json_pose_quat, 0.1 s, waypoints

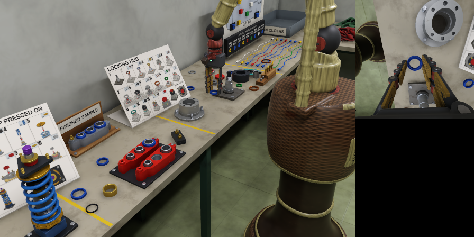R 469 134 114, 0 1 -100, 97 25 0, 40. Base. Camera -621 1229 799, 69 -54 -48, -64 -77 -5
{"arm": {"position": [0.469, 0.134, 0.114], "rotation": [0.001, -0.613, -0.790, -0.003], "gripper": 0.040}, "base": [0.000, 0.000, 0.000]}

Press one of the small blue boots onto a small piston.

{"arm": {"position": [0.416, 0.187, 0.113], "rotation": [0.002, -0.612, -0.790, -0.004], "gripper": 0.034}}
